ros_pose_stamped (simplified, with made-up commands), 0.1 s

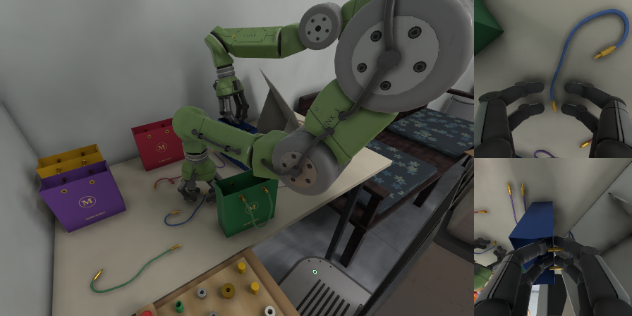R 524 -6 141, -31 1 -95, -4 -100 0, 0, tips 18 -5 146, 18 6 146, -18 7 146, -18 -6 147. L 419 231 3, 0 0 -100, 75 66 0, 27, tips 18 23 130, 18 -20 131, -18 -20 130, -18 21 130. Base. Camera -17 477 509, 60 -54 -59, -67 -74 -2
right_pose: {position: {x: 0.5243, y: -0.0065, z: 0.1413}, orientation: {x: -0.987, y: 0.021, z: 0.158, w: 0.002}}
right_gripper: {position: 0.0000}
right_thumb: {thumb_x: 0.0178, thumb_y: -0.0055, thumb_z: 0.1459}
right_index: {index_x: 0.0184, index_y: 0.0063, index_z: 0.1464}
right_middle: {middle_x: -0.0184, middle_y: 0.0068, middle_z: 0.1462}
right_ring: {ring_x: -0.0184, ring_y: -0.0055, ring_z: 0.1466}
left_pose: {position: {x: 0.4187, y: 0.2309, z: 0.0034}, orientation: {x: -0.414, y: -0.910, z: 0.000, w: 0.000}}
left_gripper: {position: 0.0268}
left_thumb: {thumb_x: 0.0184, thumb_y: 0.0226, thumb_z: 0.1303}
left_index: {index_x: 0.0184, index_y: -0.0202, index_z: 0.1306}
left_middle: {middle_x: -0.0184, middle_y: -0.0204, middle_z: 0.1303}
left_ring: {ring_x: -0.0184, ring_y: 0.0206, ring_z: 0.1304}
base: {forward: 0.0000, left: 0.0000, turn_left: 0.000}

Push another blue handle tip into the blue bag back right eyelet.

right_pose: {position: {x: 0.5242, y: -0.0066, z: 0.1407}, orientation: {x: -0.988, y: 0.020, z: 0.156, w: 0.001}}
right_thumb: {thumb_x: 0.0175, thumb_y: 0.0126, thumb_z: 0.1359}
right_index: {index_x: 0.0194, index_y: -0.0207, index_z: 0.1303}
right_middle: {middle_x: -0.0174, middle_y: -0.0121, middle_z: 0.1363}
right_ring: {ring_x: -0.0174, ring_y: 0.0125, ring_z: 0.1376}
left_pose: {position: {x: 0.4184, y: 0.2306, z: -0.0034}, orientation: {x: -0.416, y: -0.909, z: 0.000, w: 0.000}}
left_gripper: {position: 0.0196}
left_thumb: {thumb_x: 0.0184, thumb_y: 0.0203, thumb_z: 0.1308}
left_index: {index_x: 0.0184, index_y: -0.0152, index_z: 0.1306}
left_middle: {middle_x: -0.0184, middle_y: -0.0154, middle_z: 0.1303}
left_ring: {ring_x: -0.0184, ring_y: 0.0156, ring_z: 0.1304}
base: {forward: -0.0002, left: 0.0000, turn_left: 0.000}
